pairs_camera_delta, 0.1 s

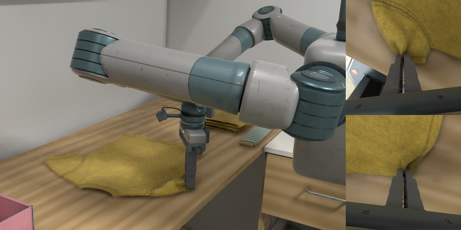R 84 117 1528, -3 95 30, 39 -26 88, 4. L 47 190 1282, -4 96 28, -17 -29 94, 5. Base. Camera 1372, 4 -96 -29

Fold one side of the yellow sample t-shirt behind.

R: position x=+0 y=+3 z=+1 grip=+2 | L: position x=+0 y=+3 z=+1 grip=+2
